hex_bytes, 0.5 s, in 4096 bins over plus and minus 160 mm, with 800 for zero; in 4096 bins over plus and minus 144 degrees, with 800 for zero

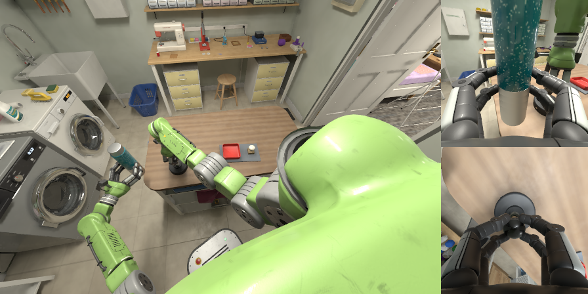R -258 718 432, -1 100 0, 38 0 92, 12, tips 20 -14 144, 18 15 145, -18 16 145, -18 -16 145. L -424 619 337, 19 0 98, 98 0 -19, 50, tips 18 33 146, 18 -34 146, -18 -34 146, -18 33 146. Base. Head -34 54. Camera 820, 0 81 58, 100 0 0

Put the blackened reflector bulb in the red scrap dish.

7EC812771800800800FFF8037B983180085284C80085684C8007AD84C800800800800800800B70800800800800800800800800800800800800800800800800800
